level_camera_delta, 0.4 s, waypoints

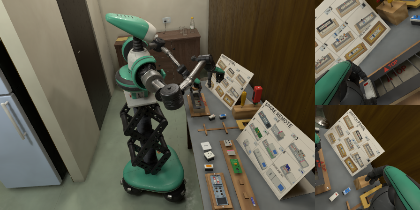R 277 676 1181, 1 100 0, 77 -1 63, 66, tips 16 6 125, 23 87 126, 6 87 126, -10 40 66, -21 39 60. L 206 914 1490, -2 100 -1, -100 -2 -1, 25, tips 14 -19 124, 14 -73 125, 7 -45 63, -10 -43 56, -22 -42 51. Base. Camera 993, -6 56 83, 99 10 0

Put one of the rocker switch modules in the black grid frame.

R500500500500500500501t500500500i500500500m500500500r500500500l500500500 L500507500500500500485t502471491i505528491m500500500r500501500l500500500 B500500500
